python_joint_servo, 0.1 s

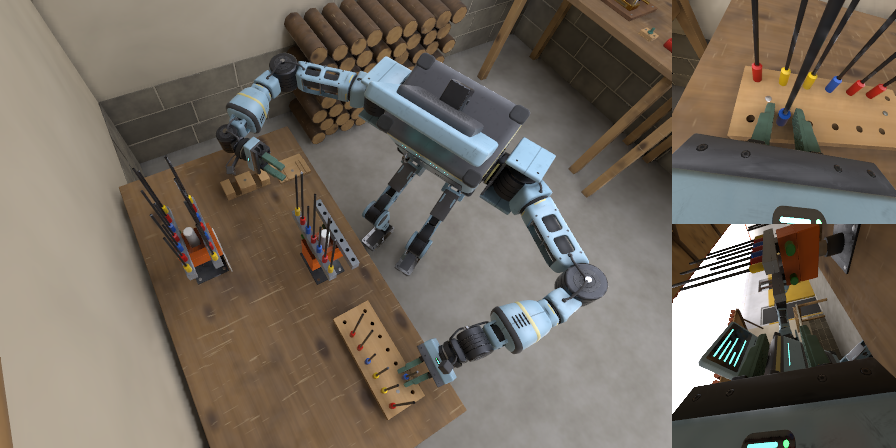R joints 119 75 -92 87 0 82 -9, 492 -321 938, -7 100 0, 0 0 -100, 44. L joints 131 60 -111 91 -95 18 8, 702 322 805, 73 -38 -56, -46 -89 0, 26. Torso joints 264. Base. Camera 948 181 1876, -40 -25 -88, -63 78 7
right.servo_j([2.078, 1.303, -1.614, 1.518, 0.004, 1.423, -0.155])
right.gripper.move(0.044)
left.servo_j([2.284, 1.040, -1.934, 1.584, -1.657, 0.316, 0.147])
left.gripper.move(0.026)
torso.move(0.264)
base.move(0.000, 0.000, 0.000)

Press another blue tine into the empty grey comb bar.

left.servo_j([2.284, 1.039, -1.932, 1.581, -1.638, 0.320, 0.133])
left.gripper.move(0.003)
